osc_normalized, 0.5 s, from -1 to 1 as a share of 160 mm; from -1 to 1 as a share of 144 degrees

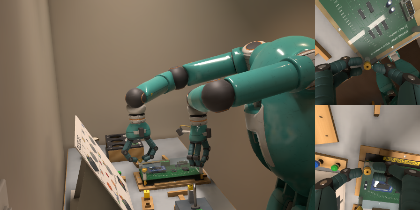R 529 -99 60, 0 0 -100, -98 -21 0, 19, tips 0 -19 129, 12 18 131, -12 18 130. L 335 26 61, 0 0 -100, -62 -79 0, 19, tips 0 19 130, 12 -18 130, -12 -17 131. Base. Camera 707 1694 600, -14 -97 -18, -99 15 -7

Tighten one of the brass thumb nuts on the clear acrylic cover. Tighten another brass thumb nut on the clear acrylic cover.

[0.000, -0.003, 0.002, -0.001, 0.000, 0.406, 0.70, 0.000, 0.000, 0.000, 0.000, 0.000, 0.000, 0.000, 0.000, 0.000, -0.002, 0.000, -0.001, -0.001, 0.001, 0.433, 0.69, 0.000, 0.000, 0.000, 0.000, 0.000, 0.000, 0.000, 0.000, 0.000, 0.000, 0.000, 0.000]
